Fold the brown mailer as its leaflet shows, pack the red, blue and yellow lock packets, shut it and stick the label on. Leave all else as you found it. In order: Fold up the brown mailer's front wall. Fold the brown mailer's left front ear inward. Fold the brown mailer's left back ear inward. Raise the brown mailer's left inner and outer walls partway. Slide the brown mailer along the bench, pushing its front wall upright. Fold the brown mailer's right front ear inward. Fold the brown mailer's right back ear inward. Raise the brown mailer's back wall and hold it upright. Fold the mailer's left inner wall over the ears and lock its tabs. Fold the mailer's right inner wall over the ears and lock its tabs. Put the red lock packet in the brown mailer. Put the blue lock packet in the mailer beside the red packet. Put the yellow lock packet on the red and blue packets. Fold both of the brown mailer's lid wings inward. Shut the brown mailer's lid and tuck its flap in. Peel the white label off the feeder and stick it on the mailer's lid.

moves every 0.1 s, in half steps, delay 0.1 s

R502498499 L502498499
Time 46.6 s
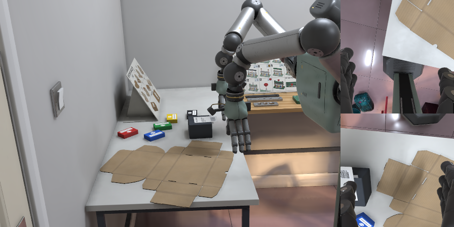C521 R547660676500600500515500401126t500425645i523574647m500574647r477574647e587558732 L545650574500600501484500599126t500576645i523426647m500426647r477426647e595555521

R502494499 L503496500
R503486500e497488497 L503486500e498488501
R503474500e496474498 L503474497e497474500
R504462499e495462497 L503462497e497464500
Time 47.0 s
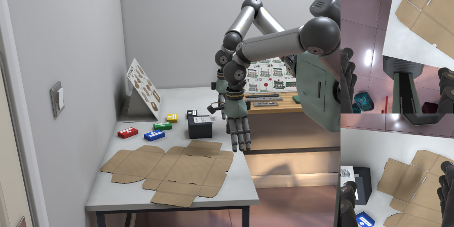C521 R546658676500600500515500401126t500425645i523574647m500574647r477574647e587557732 L545648574501600501484500599126t500576645i523426647m500426647r477426647e595554521

R503452497e497456497 L504454499e498458501
R502444499e503452497 L503444500e503454503
R503448500e500454497 L502448499e500456503
R503454500e497456497 L502454499e498458501
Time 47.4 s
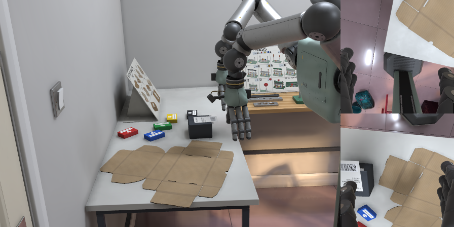C521 R546648676500600500515500401126t500425645i523574647m500574647r477574647e588548732 L545637574500600501484500599126t500576645i523426647m500426647r477426647e596545521

R502460499e495458497 L502460499e496460501
R502456499e497458497 L502458499e497460503
R503458500e496460498 L503458500e497460503
R504458499e496460498 L503458500e498460501
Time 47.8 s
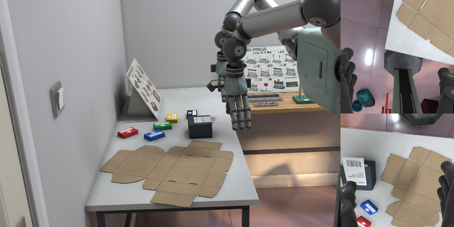C521 R546638676500600500515500401126t500425645i523574647m500574647r477574647e588539732 L545628574501600500484500599126t500576645i523426647m500426647r477426647e596535521

R504460499e495460497 L504460499e497462500
R502458499e495458497 L503460497e497462500
R502458499e496458495 L502458499e497460503
R502458499e497460497 L502458499e497460503
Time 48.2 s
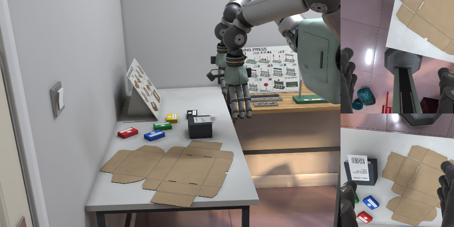C521 R546630676500600500515500401126t500425645i523574647m500574647r477574647e588530732 L545620574501600501484500599126t500576645i523426647m500426647r477426647e596526521

R503458500e497460497 L503460500e498462501
R503458500e497460497 L503458500e498460501
R504464499e495462497 L504462499e496464501
R503474497e489466496 L503474497e492468499
